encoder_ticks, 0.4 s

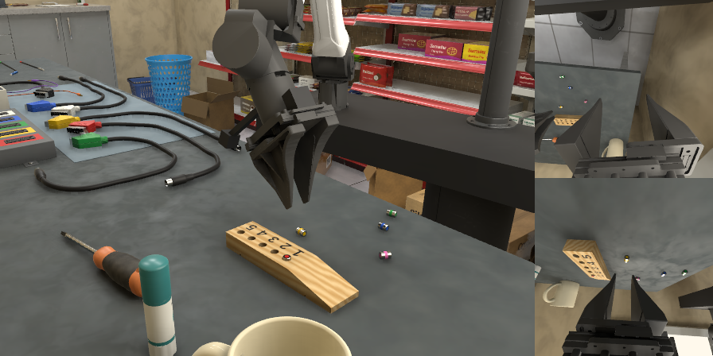R joints 24 33 94 29 59 -50, 463 -54 52, 11 62 -78, -99 16 -1, 26. L joints 12 3 102 71 89 15, 315 232 172, 7 -4 -100, -5 100 -4, 75. Camera 900 324 317, -66 -65 -38, -70 72 0
2322,2428,3114,2374,2716,1482,26,2182,2085,3205,2852,3057,2216,75

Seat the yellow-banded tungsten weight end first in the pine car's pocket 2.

2305,2436,3191,2259,2668,1490,26,2182,2085,3205,2852,3057,2216,75
